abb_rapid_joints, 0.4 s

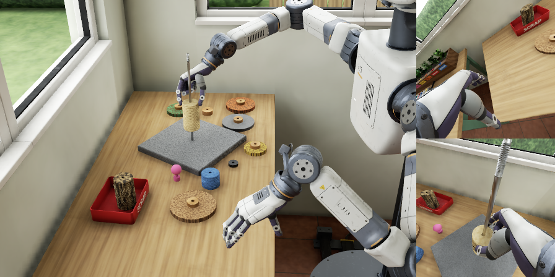R joints 105 75 -115 102 82 -35 54, 593 -352 176, 11 46 -88, 97 -24 0, 33, tips 15 14 124, 15 79 125, 6 45 63, -10 43 56, -22 42 51. L joints 19 46 -3 126 42 -96 27, 492 320 161, 0 0 -100, -100 0 0, 96, tips 15 12 123, 21 -106 124, 4 -106 125, -13 -107 122, -28 -104 102. Torso joints 603. Base. Camera 658 1204 958, -7 -86 -51, -99 10 -3
T_ROB_R: MoveAbsJ [104.8,74.8,-114.8,101.6,82.5,-34.5,54.5], vmax, fine, tool0;
T_ROB_R: g_MoveTo 33.0;
T_ROB_R: Set_thumb [15.4,13.8,124.3];
T_ROB_R: Set_index [15.1,78.7,125.4];
T_ROB_R: Set_middle [6.4,44.9,62.7];
T_ROB_R: Set_ring [-10.0,42.8,56.0];
T_ROB_R: Set_little [-21.9,41.9,51.1];
T_ROB_L: MoveAbsJ [19.2,45.9,-3.2,125.7,42.0,-96.2,27.0], vmax, fine, tool0;
T_ROB_L: g_MoveTo 96.0;
T_ROB_L: Set_thumb [15.0,12.0,123.1];
T_ROB_L: Set_index [21.1,-105.7,124.2];
T_ROB_L: Set_middle [4.0,-106.2,125.3];
T_ROB_L: Set_ring [-12.6,-106.9,121.5];
T_ROB_L: Set_little [-28.2,-104.4,102.2];
Set_torso [602.7];
Set_base [0.0,0.0,0.0];

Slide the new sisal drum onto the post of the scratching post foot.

T_ROB_R: MoveAbsJ [98.5,73.4,-116.0,100.1,77.1,-27.7,58.0], vmax, fine, tool0;
T_ROB_R: g_MoveTo 31.4;
T_ROB_R: Set_thumb [15.4,12.7,123.8];
T_ROB_R: Set_index [15.1,79.7,125.9];
T_ROB_R: Set_middle [6.4,45.0,62.7];
T_ROB_R: Set_ring [-10.0,42.3,56.0];
T_ROB_R: Set_little [-21.1,41.1,50.9];
T_ROB_L: MoveAbsJ [19.1,45.9,-3.1,125.8,42.0,-96.2,26.9], vmax, fine, tool0;
Set_base [0.0,-0.1,0.0];
